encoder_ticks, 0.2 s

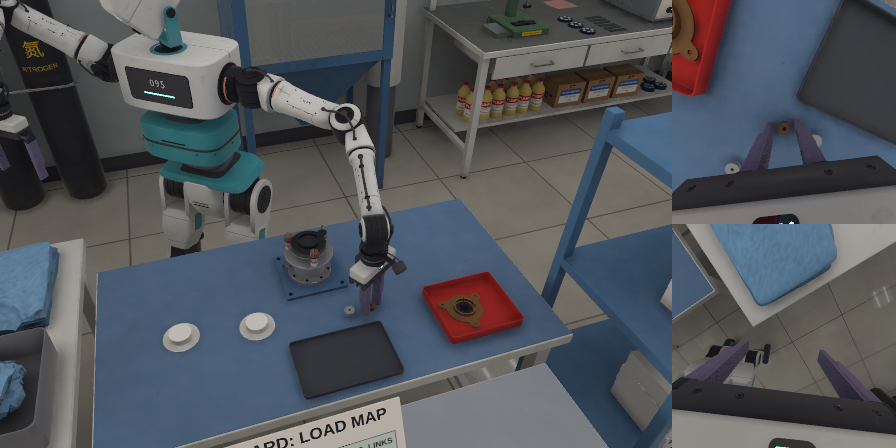R joints -26 130 23 115 -60 68 -144, 395 -321 226, 0 0 -100, 0 -100 0, 128. L joints 79 80 -109 55 106 -65 -138, 348 695 13, 0 1 -100, 94 -33 0, 38. Torso joints 388. Base. Camera 1271 948 1068, -72 -27 -63, -35 94 0
1747,3523,2310,3357,1360,2826,414,128,2946,2963,813,2672,3255,1307,479,38,388,0,0,2048

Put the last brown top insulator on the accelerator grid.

1747,3522,2310,3357,1360,2826,414,128,2944,2963,814,2669,3260,1306,475,38,388,0,0,2048
